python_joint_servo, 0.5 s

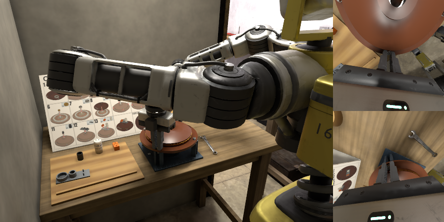R joints 96 -5 -121 58 -67 67 114, 508 37 90, 0 0 -100, -84 -54 0, 9. L joints 98 49 -117 117 -95 69 11, 377 195 89, 0 0 -100, -84 -54 0, 9. Torso joints 430. Base. Camera -253 493 542, 80 -42 -42, -47 -88 -1
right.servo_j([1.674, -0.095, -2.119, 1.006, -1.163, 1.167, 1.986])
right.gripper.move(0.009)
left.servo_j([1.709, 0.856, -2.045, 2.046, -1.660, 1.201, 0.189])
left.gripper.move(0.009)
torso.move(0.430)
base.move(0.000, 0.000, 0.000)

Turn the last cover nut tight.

right.servo_j([1.675, -0.097, -2.125, 1.004, -1.158, 1.163, 1.873])
right.gripper.move(0.013)
left.servo_j([1.712, 0.853, -2.050, 2.045, -1.659, 1.196, 0.299])
left.gripper.move(0.013)
